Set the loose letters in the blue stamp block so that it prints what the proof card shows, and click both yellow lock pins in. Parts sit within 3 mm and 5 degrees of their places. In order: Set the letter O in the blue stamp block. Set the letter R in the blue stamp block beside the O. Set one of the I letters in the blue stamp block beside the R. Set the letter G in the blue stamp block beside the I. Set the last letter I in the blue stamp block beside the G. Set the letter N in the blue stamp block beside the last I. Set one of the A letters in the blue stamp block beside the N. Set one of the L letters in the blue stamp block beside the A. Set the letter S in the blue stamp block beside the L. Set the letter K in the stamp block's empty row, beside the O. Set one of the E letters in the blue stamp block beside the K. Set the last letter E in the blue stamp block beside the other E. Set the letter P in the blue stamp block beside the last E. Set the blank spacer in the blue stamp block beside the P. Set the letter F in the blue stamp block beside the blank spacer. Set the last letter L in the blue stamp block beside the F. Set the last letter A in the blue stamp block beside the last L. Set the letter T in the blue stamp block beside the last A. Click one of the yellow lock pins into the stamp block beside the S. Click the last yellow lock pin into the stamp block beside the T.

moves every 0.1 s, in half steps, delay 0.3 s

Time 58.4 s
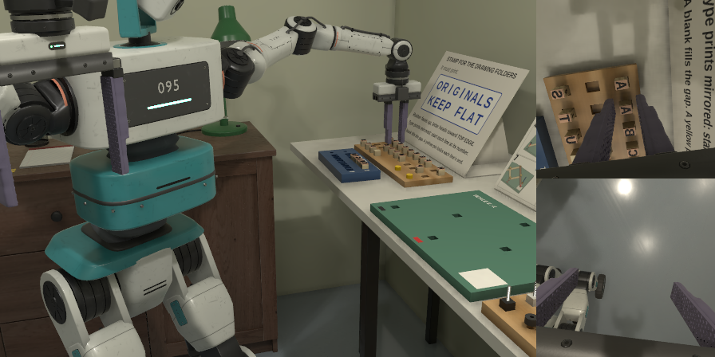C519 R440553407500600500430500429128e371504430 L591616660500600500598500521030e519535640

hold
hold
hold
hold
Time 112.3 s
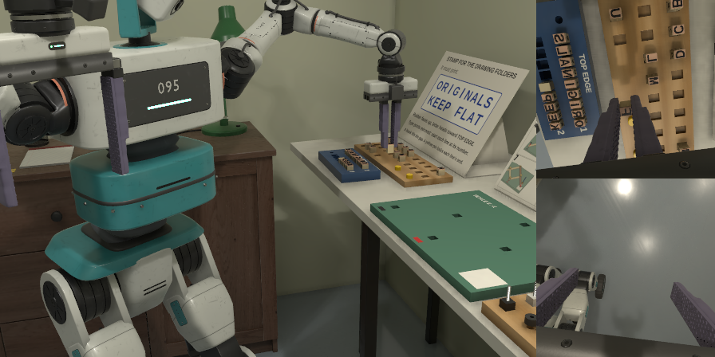C519 R440553407500600500430500429128e371504430 L575606617501600501598499521016e508522642

L413500522
L427502519
L447504514
L472510508
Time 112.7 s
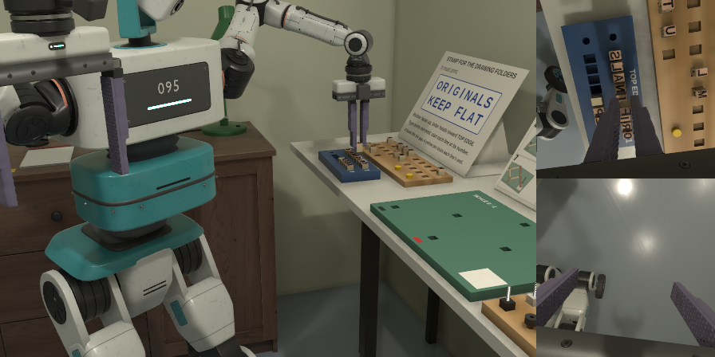C519 R440553407500600500430500429128e371504430 L555606622501600500598499520016e490516646

L492516505
hold
hold
L500500500
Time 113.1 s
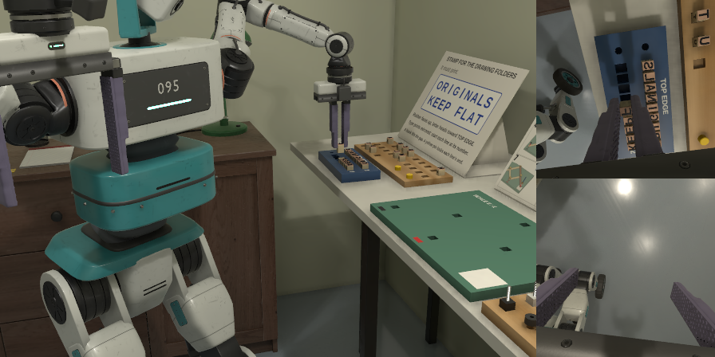C519 R440553407500600500430500429128e371504430 L545608624500600500598500520016e478514646

hold
L500502498
L498512500500502500500
L498522500
L500522500
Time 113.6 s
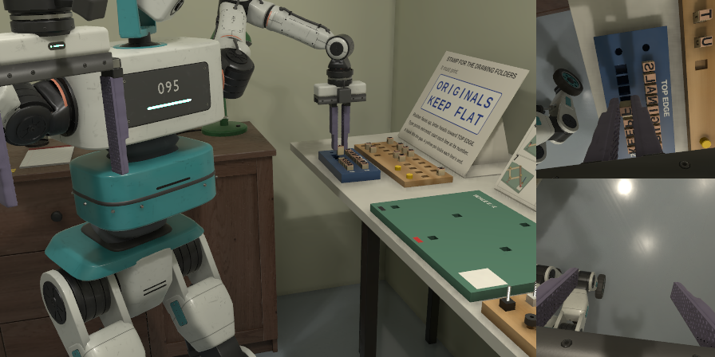C519 R440553407500600500430500429128e371504430 L546609624500600500598500520016e479514646

L502520500
L500520500
L500520500
L500512500
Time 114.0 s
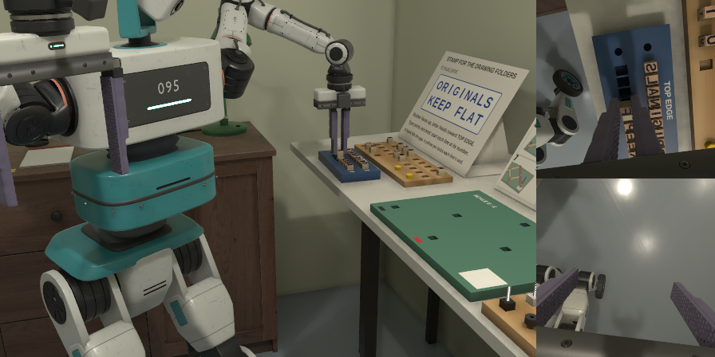C519 R440553407500600500430500429128e371504430 L545612624500600500598500519016e480515646

hold
hold
hold
L500502500500500500514
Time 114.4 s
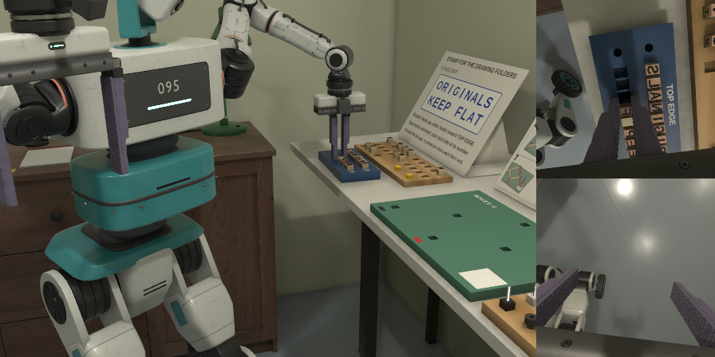C519 R440554407500600500430500429128e371504430 L545616624500600500598500519016e481516647

hold
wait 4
L504488500
L512470501
L533464508
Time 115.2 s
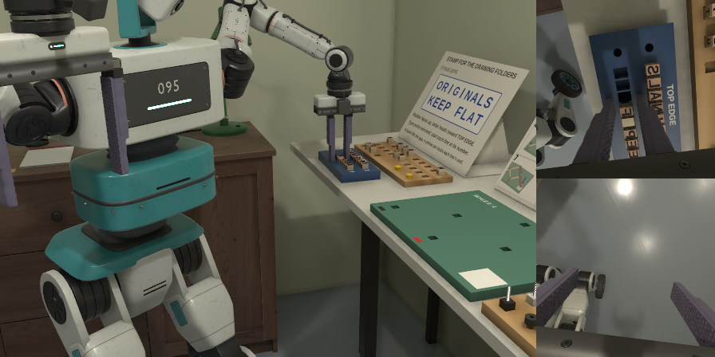C519 R440553407500600500430500429128e371504430 L545616624500600500598500519030e481516647

L561472514500498500500
L585486516
L596496520
L596500522
